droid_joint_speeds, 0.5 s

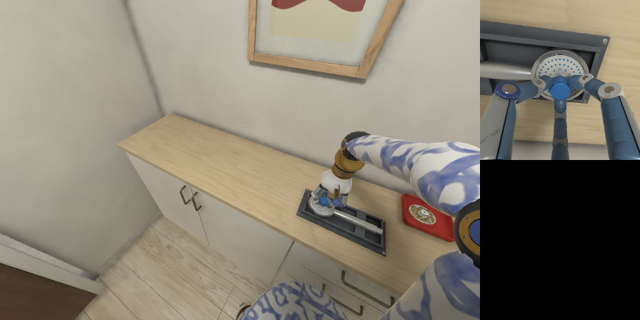R joints 9 16 27 106 -8 60 -45, 463 101 61, 0 1 -100, 41 91 0, 25, tips 0 -20 147, 18 10 147, -18 11 147. Torso joints 468. Base. Camera 12 192 596, 63 36 -69, 49 -87 0

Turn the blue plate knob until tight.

[-0.28, -0.03, -0.33, 0.00, 0.10, 0.00, 1.99, 0.93, 0.000, 0.000, 0.000, 0.000, 0.000, 0.000, 0.000, 0.000, 0.000, 0.000, 0.000, 0.000, 0.000]
